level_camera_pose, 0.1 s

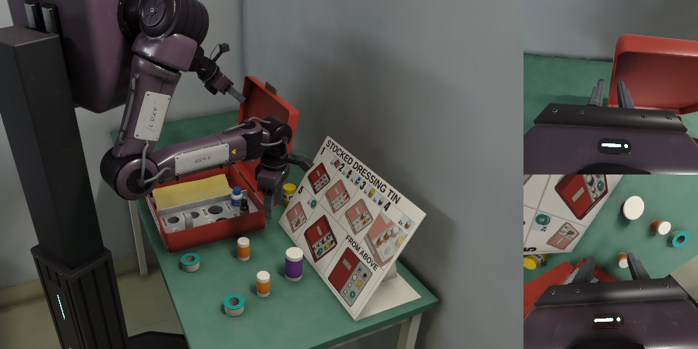R 29 705 1032, 0 100 -1, -36 -1 -93, 60. L -74 574 1465, 65 71 28, 39 0 -92, 23. Base. Camera 868, 0 51 86, 100 0 0
R507676508500600499464499407060 L482644616565571528539500408023 B500500500

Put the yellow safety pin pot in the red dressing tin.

L485644618565571528539500408014
